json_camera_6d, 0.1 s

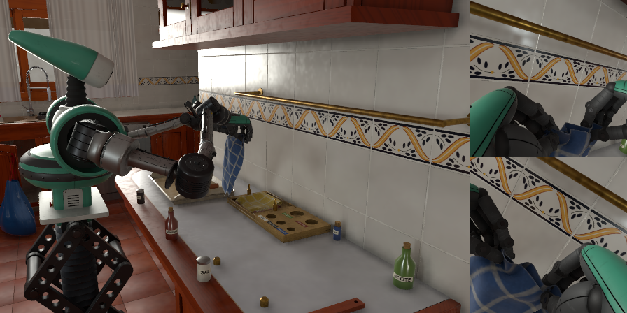R 22 -65 1455, 22 79 58, 74 -52 43, 0, tips 15 49 120, 22 57 126, 4 54 125, -13 49 122, -28 51 109. L -15 -87 1526, 48 63 -61, -86 47 -19, 0, tips 19 -49 120, 21 -62 127, 5 -50 123, -13 -50 122, -27 -51 109. Base. Camera 591, -1 -97 -23
{"right": {"position": [0.022, -0.065, 1.455], "rotation": [-0.639, -0.326, 0.696, 0.735, -0.524, 0.430], "gripper": 0.000, "thumb": [0.015, 0.049, 0.120], "index": [0.022, 0.057, 0.126], "middle": [0.004, 0.054, 0.125], "ring": [-0.013, 0.049, 0.122], "little": [-0.028, 0.051, 0.109]}, "left": {"position": [-0.015, -0.087, 1.526], "rotation": [-0.167, -0.617, -0.769, -0.864, 0.468, -0.188], "gripper": 0.000, "thumb": [0.019, -0.049, 0.120], "index": [0.021, -0.062, 0.127], "middle": [0.005, -0.050, 0.123], "ring": [-0.013, -0.050, 0.122], "little": [-0.027, -0.051, 0.109]}, "base": [0.000, 0.000, 0.000]}

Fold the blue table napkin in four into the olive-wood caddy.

{"right": {"position": [0.022, -0.065, 1.455], "rotation": [-0.640, -0.326, 0.696, 0.735, -0.524, 0.430], "gripper": 0.000, "thumb": [0.020, 0.075, 0.105], "index": [0.020, 0.034, 0.116], "middle": [0.004, 0.045, 0.120], "ring": [-0.013, 0.049, 0.122], "little": [-0.028, 0.051, 0.109]}, "left": {"position": [-0.015, -0.087, 1.526], "rotation": [-0.167, -0.617, -0.769, -0.864, 0.468, -0.188], "gripper": 0.000, "thumb": [0.020, -0.074, 0.105], "index": [0.019, -0.035, 0.116], "middle": [0.005, -0.045, 0.120], "ring": [-0.013, -0.050, 0.122], "little": [-0.027, -0.051, 0.109]}, "base": [0.000, 0.000, 0.000]}
